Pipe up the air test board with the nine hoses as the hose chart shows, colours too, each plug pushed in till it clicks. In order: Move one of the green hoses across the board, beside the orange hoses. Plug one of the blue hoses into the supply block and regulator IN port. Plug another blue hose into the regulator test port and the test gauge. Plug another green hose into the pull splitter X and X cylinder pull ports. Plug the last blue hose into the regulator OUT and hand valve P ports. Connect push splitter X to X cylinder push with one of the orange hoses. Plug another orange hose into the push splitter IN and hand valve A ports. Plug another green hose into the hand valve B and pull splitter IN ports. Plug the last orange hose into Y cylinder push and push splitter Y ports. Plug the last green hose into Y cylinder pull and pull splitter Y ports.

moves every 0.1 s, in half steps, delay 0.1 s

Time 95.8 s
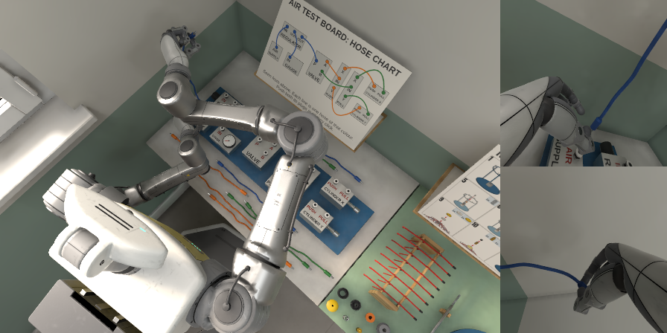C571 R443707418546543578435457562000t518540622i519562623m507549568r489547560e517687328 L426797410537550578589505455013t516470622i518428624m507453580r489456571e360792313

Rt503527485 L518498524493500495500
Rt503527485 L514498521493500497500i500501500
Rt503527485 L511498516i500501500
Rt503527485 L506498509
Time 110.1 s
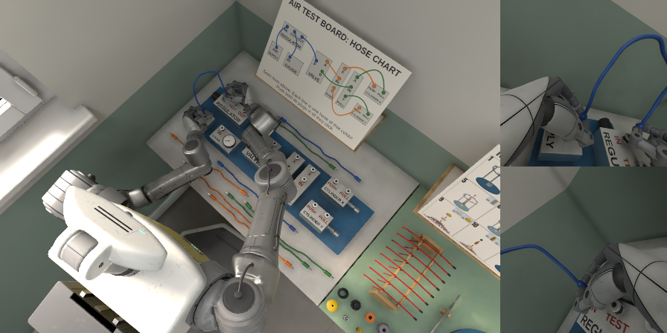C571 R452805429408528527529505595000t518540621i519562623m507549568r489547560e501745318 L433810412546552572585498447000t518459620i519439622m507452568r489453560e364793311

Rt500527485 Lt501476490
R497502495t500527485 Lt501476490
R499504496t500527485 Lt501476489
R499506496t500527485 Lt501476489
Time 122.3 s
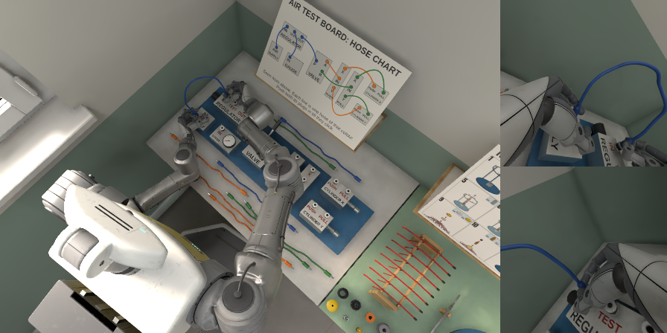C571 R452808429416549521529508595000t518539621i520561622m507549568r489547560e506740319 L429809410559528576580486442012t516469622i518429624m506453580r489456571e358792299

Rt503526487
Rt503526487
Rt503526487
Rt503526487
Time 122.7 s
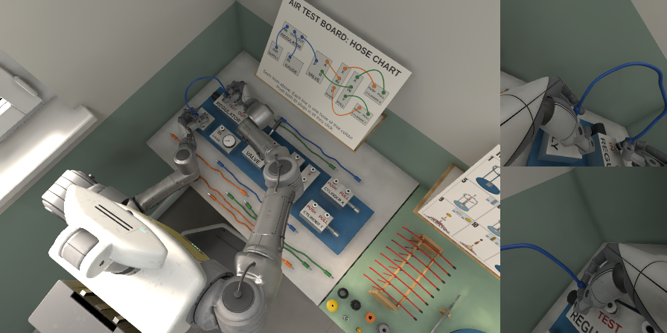C571 R452808429416549521529508595000t518539621i520561622m507549568r489547560e506740319 L429809410559528576580486442012t516469622i518429624m506453580r489456571e358792299

Rt503526487
Rt503526487
Rt503526487
Rt503526487
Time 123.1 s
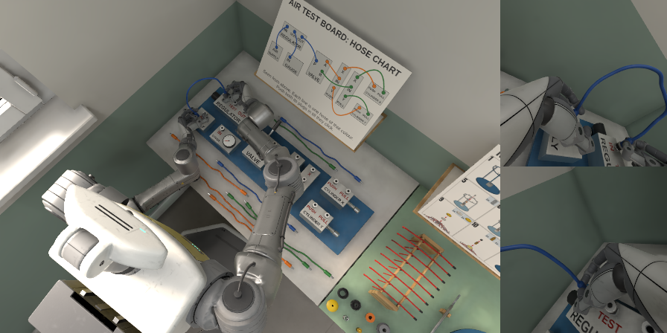C571 R452808429416549521529508595000t518539621i520561622m507549568r489547560e506740319 L429809410559528576580486442012t516469622i518429624m506453580r489456571e358792299

Rt503526487
Rt503526487
Rt503526487
Rt503526487
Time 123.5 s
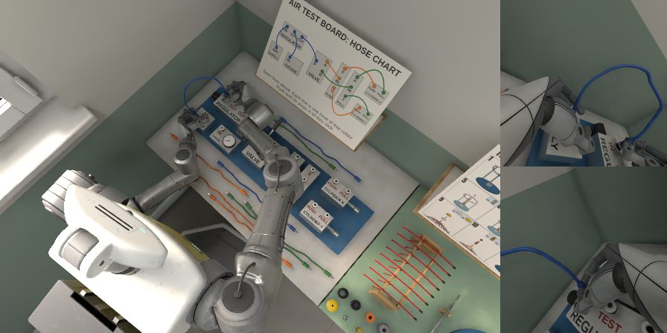C571 R452808429416549521529508595000t518539621i520561622m507549568r489547560e506740319 L429809410559528576580486442012t516469622i518429624m506453580r489456571e358792299

Rt503526487
Rt503526487
Rt503526487 L496502499496502501500
Rt503526487 L490506498491502502500
Rt503526487 L487508495489502504500
Rt503526488 L485508495489502506500
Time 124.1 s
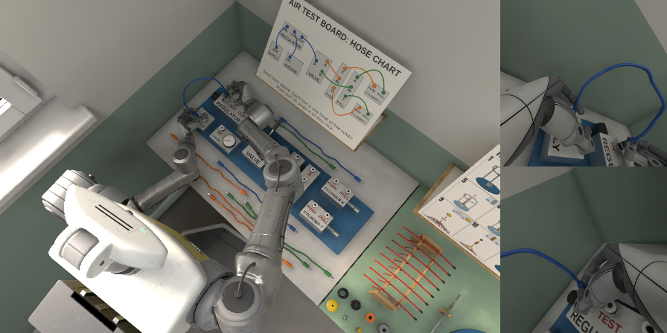C571 R452808429416549521529508595000t518539621i520561622m507549568r489547560e506740319 L428810410560531574580485442012t516469622i518429624m506453580r489456571e357792299

Rt503526487 L485508495491502504500e498498491
Rt503526487e496506497 L487504495493502503500e503500486
Rt503526487 L493500495i500501500
Rt503526488
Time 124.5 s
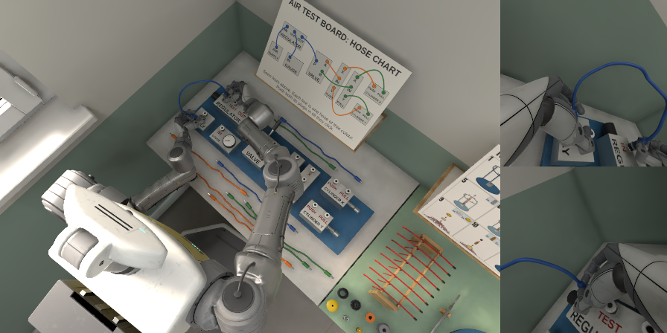C571 R452808429416549521529508595000t518539621i520561622m507549568r489547560e506740319 L425812409560537571580483442012t516469622i518429624m506453580r489456571e356792297

Rt503526487
Rt503526487
Rt502519492i503482490
R501500494t501506498i501494497
R503498494500498500500t500499500i500500501
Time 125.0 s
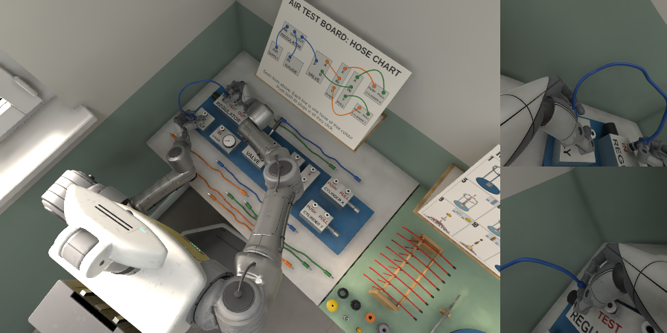C571 R452808429416549521529508595000t518539621i520561622m507549568r489547560e506741319 L425812409560538571580483442012t516469622i518429624m506453580r489456571e356792297

Ri500501500
R501498494500500500500t500499500
R499498494i500501499
R503496493t500497500i500503500
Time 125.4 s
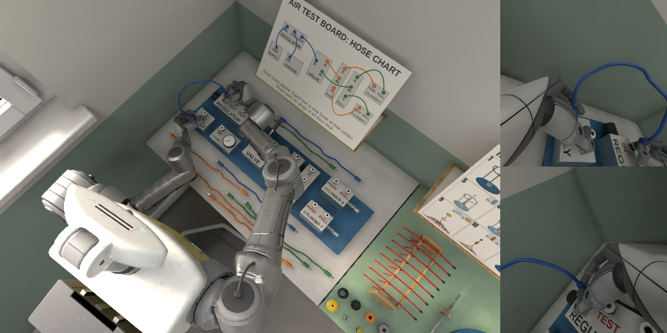C571 R453808429415549520528508596003t517537622i520563623m507549568r489547560e506740319 L425812409560538571580483442012t516469622i518429624m506453580r489456571e356792297

R515486487t499495500i499506500m500499504r500498503
R529474477498498502500i498506500m500498507r500499505
R528460461495494507500m500498508r500499506
R512450447492490511500i499501501m500500507r500499506
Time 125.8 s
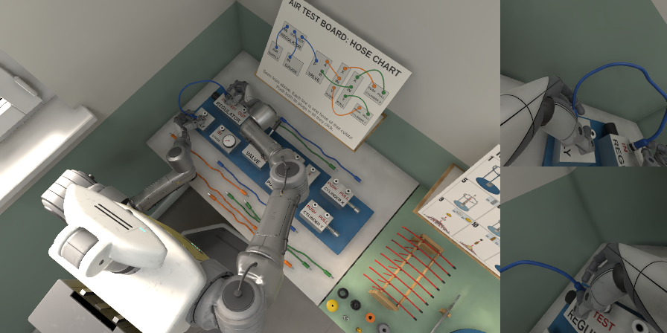C571 R455807428415549521528508596008t517533622i519568623m507548570r489546562e512740317 L425812409560537571580483442012t516469622i518429624m506453580r489456571e356792297

R479448441489488514500m500500505r500499505
R448452443487486514500r500498504
R424464451485488513500
R412476460486492511500m500501501
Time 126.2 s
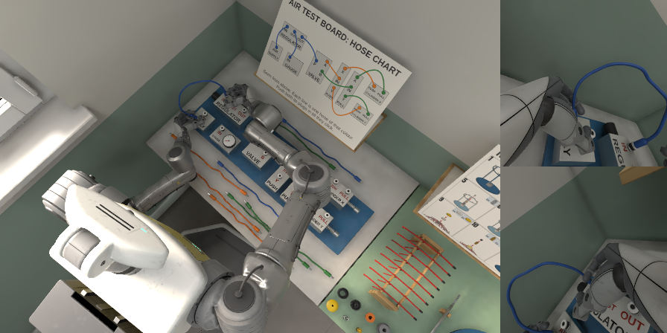C571 R453797417410543511520518596010t517532622i518570624m507547579r489544570e525735313 L425812409560537571580483442012t516469622i518429624m506453580r489456571e356792297

R404484469488496510500t500500501
R406484480488500508500
R410486491488504508500
R418490500491504506500
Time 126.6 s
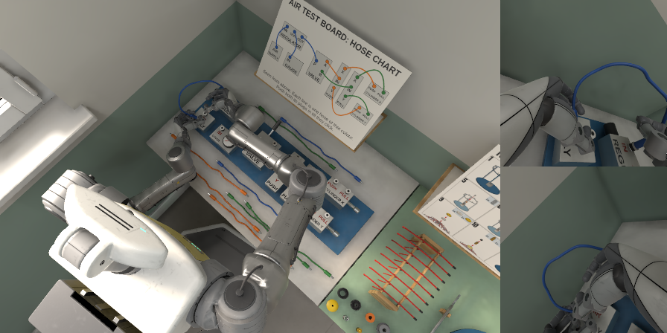C571 R435793411407538504516528595011t517532622i518570624m507547580r489543571e521743311 L425812409560538571580483442012t516469622i518429624m506453580r489456571e356792297

R427494506493504505500
R441498509495504503500
R455502510497504504500
R469504510498502502500e466490518
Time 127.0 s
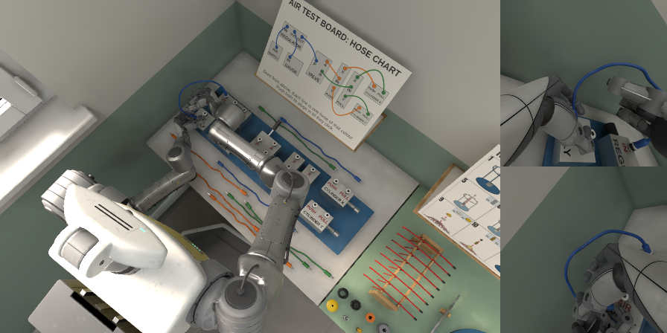C571 R419792413406534504517534592011t517532623i518570624m507547580r489543571e509749313 L425812409560538571580483442012t516469622i518429624m506453580r489456571e356792297

R484502507e482484517
Re494490509
hold
hold
